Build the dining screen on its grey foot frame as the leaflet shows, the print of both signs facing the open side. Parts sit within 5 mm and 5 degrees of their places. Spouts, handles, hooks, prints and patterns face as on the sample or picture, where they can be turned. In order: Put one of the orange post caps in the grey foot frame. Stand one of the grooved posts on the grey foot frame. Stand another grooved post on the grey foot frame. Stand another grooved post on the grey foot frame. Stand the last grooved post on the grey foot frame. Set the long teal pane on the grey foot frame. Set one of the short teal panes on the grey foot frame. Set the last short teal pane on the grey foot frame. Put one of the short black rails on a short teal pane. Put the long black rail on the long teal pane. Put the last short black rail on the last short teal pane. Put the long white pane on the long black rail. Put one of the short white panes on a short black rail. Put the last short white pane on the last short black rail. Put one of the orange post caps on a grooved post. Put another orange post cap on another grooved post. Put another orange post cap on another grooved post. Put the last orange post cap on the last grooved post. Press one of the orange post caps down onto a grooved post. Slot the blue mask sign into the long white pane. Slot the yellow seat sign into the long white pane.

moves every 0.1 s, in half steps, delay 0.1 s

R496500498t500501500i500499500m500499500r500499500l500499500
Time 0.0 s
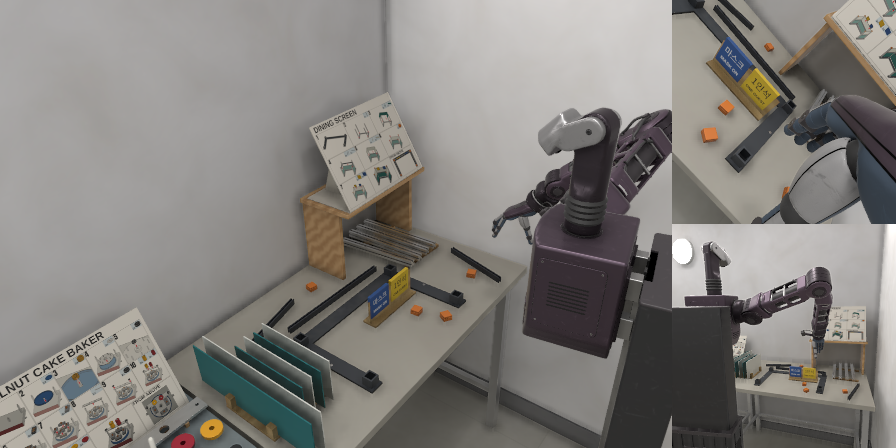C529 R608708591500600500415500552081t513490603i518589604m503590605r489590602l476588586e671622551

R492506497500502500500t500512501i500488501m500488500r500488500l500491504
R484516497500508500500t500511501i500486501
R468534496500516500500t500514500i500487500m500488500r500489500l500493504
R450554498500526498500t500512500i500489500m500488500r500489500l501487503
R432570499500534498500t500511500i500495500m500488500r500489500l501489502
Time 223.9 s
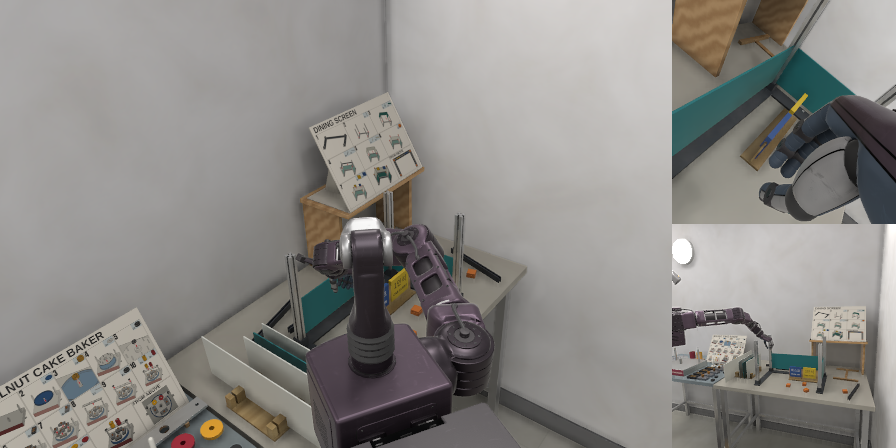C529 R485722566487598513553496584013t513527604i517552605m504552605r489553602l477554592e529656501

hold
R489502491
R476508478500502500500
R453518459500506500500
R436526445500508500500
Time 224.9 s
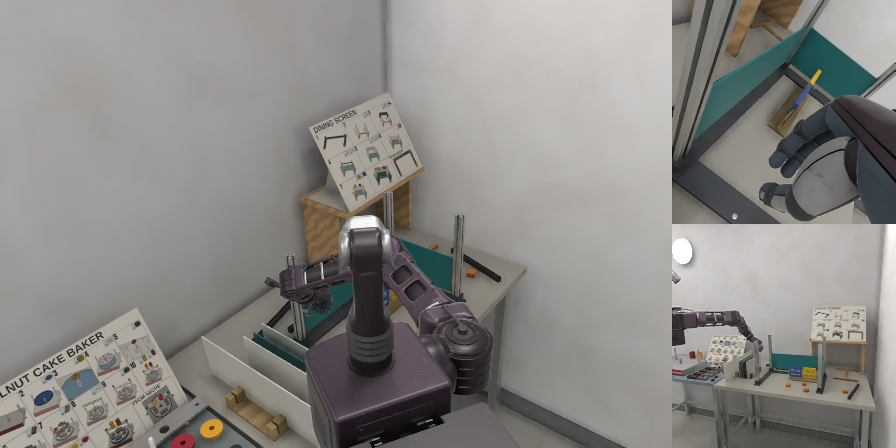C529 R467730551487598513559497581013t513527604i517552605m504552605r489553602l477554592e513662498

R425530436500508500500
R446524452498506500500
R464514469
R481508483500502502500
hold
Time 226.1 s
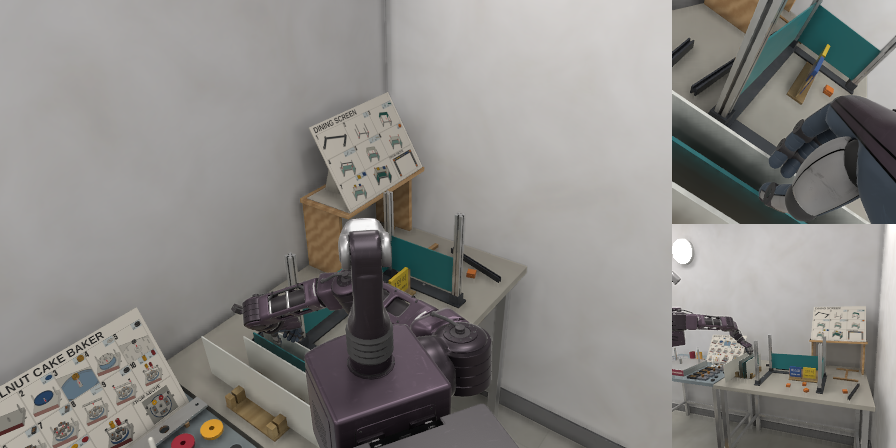C529 R448738535488598513565498576013t513527604i517552605m504552605r489553602l477554592e497671490

hold
hold
hold
hold
R498506498
R496516500500502500500
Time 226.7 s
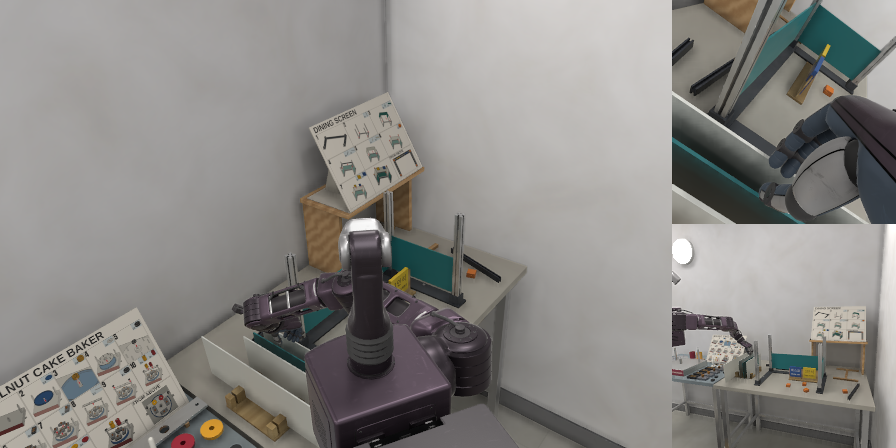C529 R448739536488598513565498576013t513527604i517552605m504552605r489553602l477554592e497671490

R494532500
R494542502500502498500e482548475
R496542500e484550475
R498536498500502500500e488544477
R500528498e493530483
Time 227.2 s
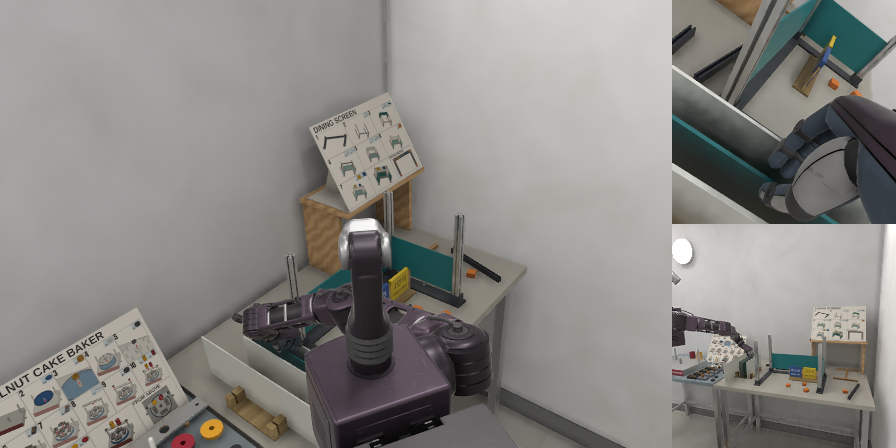C529 R447746536489599513566498575013t513527604i517552605m504552605r489553602l477554592e494679486

R500524498e493524485
hold
R500504498
hold
hold
Rt500504500i500496500m500494499r500495500l500495500
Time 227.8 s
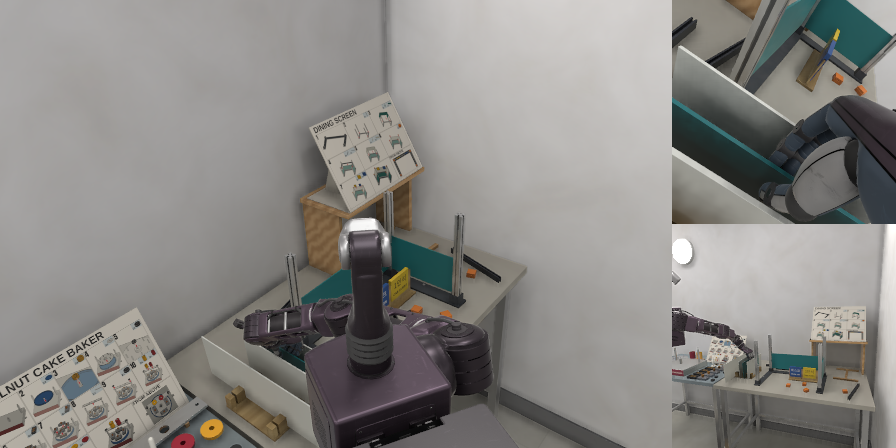C529 R447751536488598513566498575013t513527604i517552605m504552605r489553602l477554592e492684483

hold
Rt500504500i500496500m500495500r500495500l500494500
Rt500504500i500496500m500496500r500495500l500494500
Rt500504500i500496500m500496500r500495500
Rt500504500i500496500m499500500r500495500
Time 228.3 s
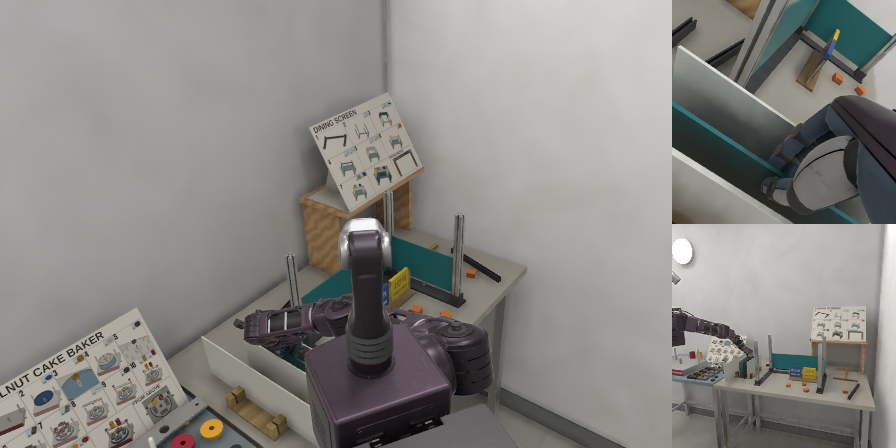C529 R447751536488598513566498575002t513531605i517546605m504546605r489546602l476546592e492684483

Rt500505498m500498499r500499499l500497500
Rt502517493i500493497m500495498r501497499
Rt504528485i499487493m501492496r501495498l501498499
Rt504530483i499485492m501491495r501495498l502497499
Rt504530483i499485492m501491495r501494497
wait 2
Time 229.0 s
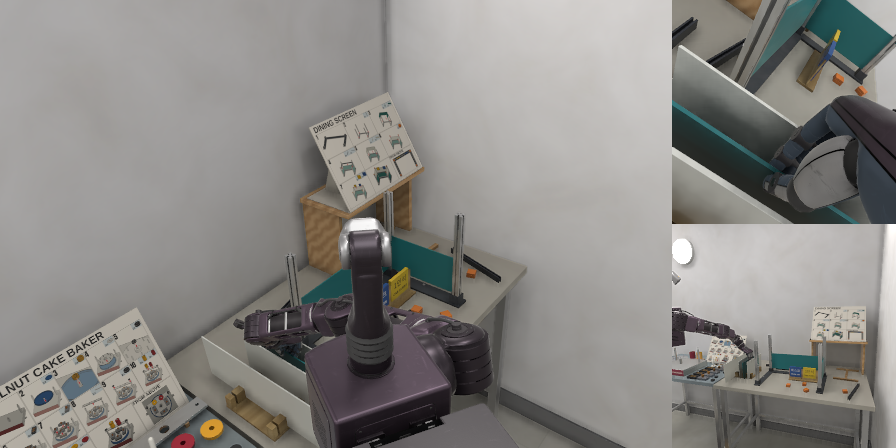C529 R447751536489598513566498575000t513534604i517544605m504544605r489544602l476544592e493684483

R500496498500496500500r501495498
R500492496500492500500
R500484496500484500500e530496524
R500478498500478500500e538492527
R500466498500476500500
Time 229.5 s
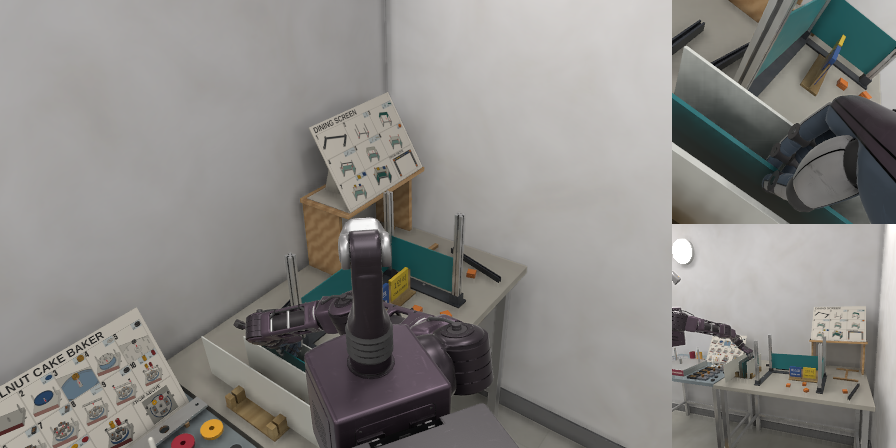C529 R447750536488599512561498579000t514534604i520544605m504544605r490544602l477543592e496683485

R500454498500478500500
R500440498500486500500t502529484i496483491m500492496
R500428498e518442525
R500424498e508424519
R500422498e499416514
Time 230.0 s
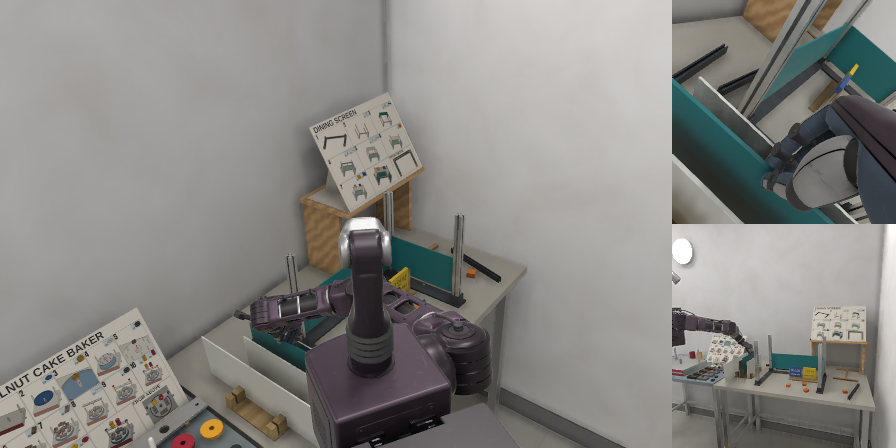C529 R447738536486599510549498587000t515534604i520546605m503543605r490542601l478541591e504676492

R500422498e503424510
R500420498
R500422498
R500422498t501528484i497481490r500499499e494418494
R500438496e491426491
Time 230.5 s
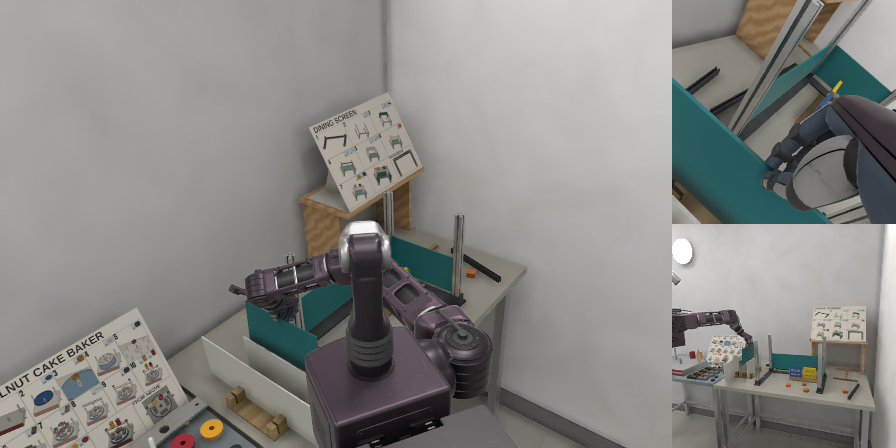C529 R447720536486598510549498587000t515534604i519546605m503543605r490542601l478541591e505658495

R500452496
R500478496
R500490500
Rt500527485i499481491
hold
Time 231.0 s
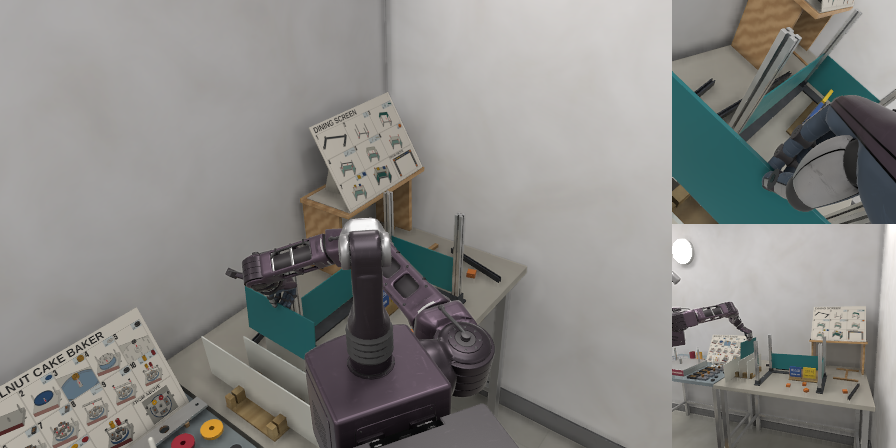C529 R447710536486599510549498587000t514535603i517546605m503543605r490542601l478541591e504648494

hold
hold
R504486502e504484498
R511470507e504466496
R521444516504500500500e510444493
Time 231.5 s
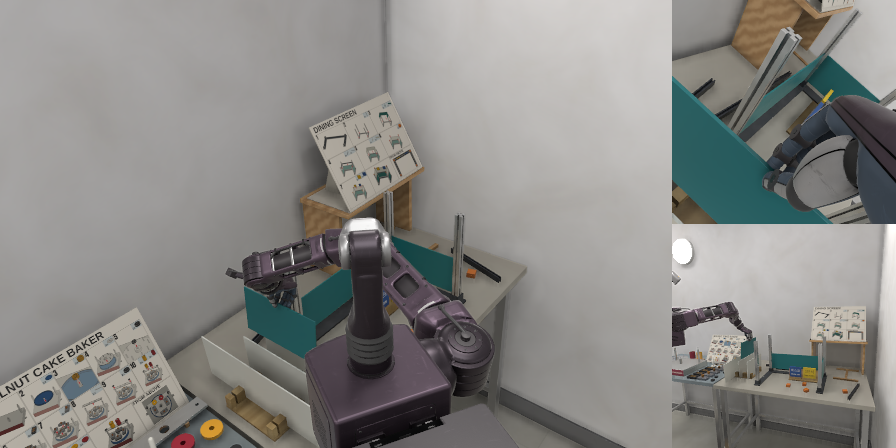C529 R447710537486599510549498587000t514535604i518546605m503544605r490542601l478541591e504647493

R530422526506500500500e523434492
R539404535506500502500t499527485i498480490r500499500e536436497
R543396539506500502500
R545396541506500500500
R543398543506500500500
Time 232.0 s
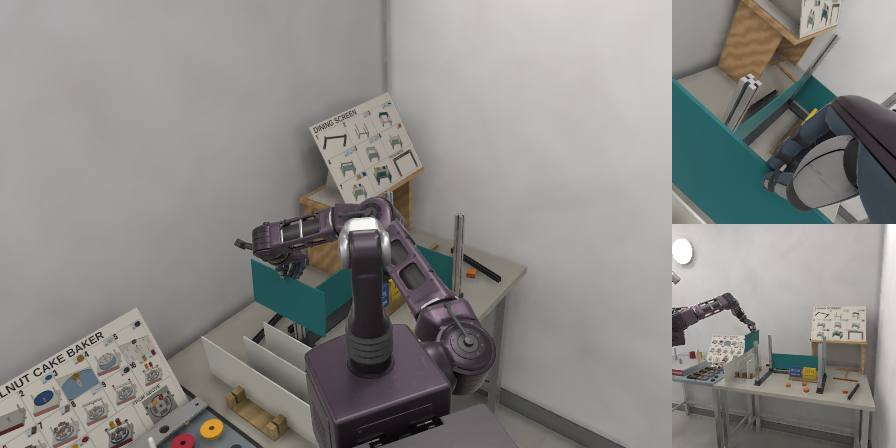C529 R455692544486598514549495587000t514535604i518546605m503544605r490542602l478541591e511633492

R546400545506500500500
R552402544506500502500e540462493
R563418537508500501500e552464494
R570436527e558464492
R563462515506500500500e549466490
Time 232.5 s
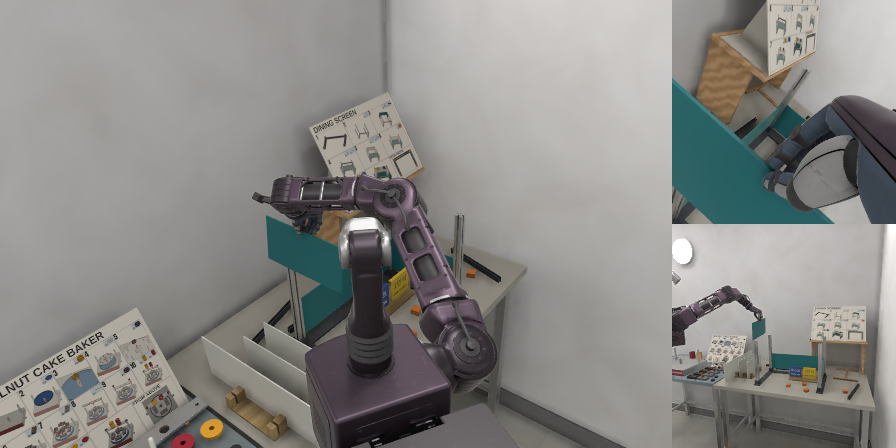C529 R467668555485597519549491587000t514535603i518546605m503544605r490542602l478541591e521623491

R544482505e535474489
R520494498502500500500
hold
R498498496
hold
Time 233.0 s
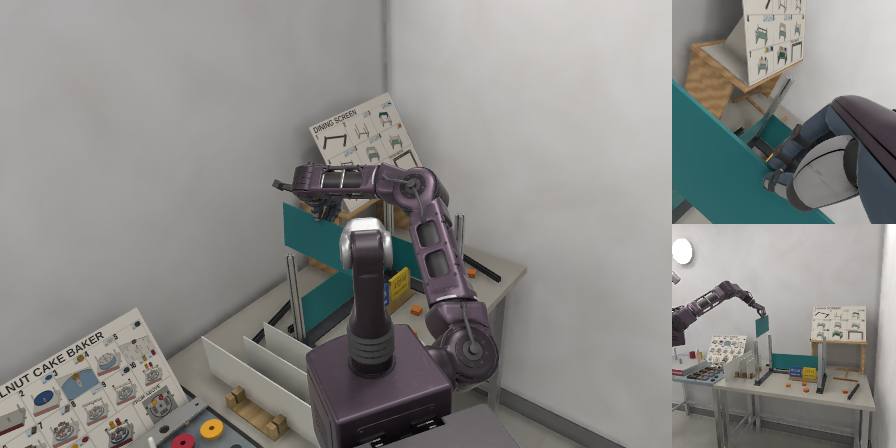C529 R477664557485597521549489586000t514535603i518546605m503544605r490542602l478541591e529618490

hold
hold
Rt499527486i498479489m501491495
hold
R498498494
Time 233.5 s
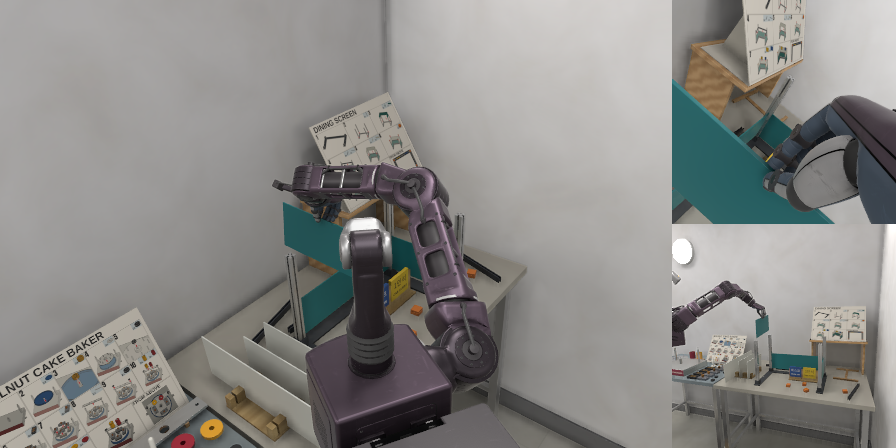C529 R477664557485597521549489586000t514535604i518546605m503544605r490542602l478541591e529618490

hold
R498496496
hold
hold
R498500494500502500500
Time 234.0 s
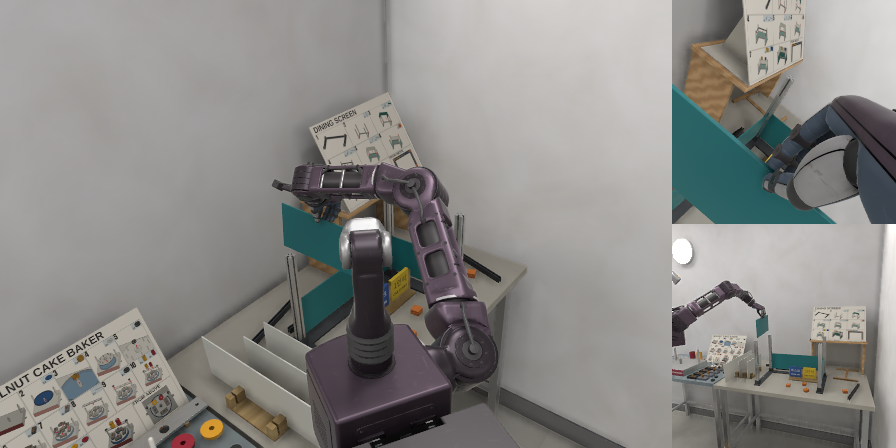C529 R477664557485597521549489586000t513534604i518545605m503544605r490542602l478541591e529618490

R497502492502504500500
R495506492502506500500
R493506492502508500500
R495512492502508498500
R497516492
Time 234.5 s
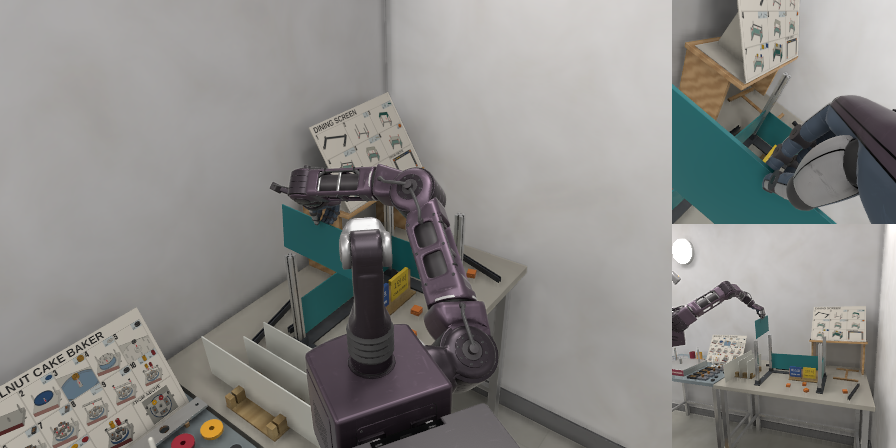C529 R476665556486596523553488584000t513534604i518545605m503544605r490542602l478541591e528619490

R501520492502502500500t498527485
R504518494
R503514492
R503506492
R503502492
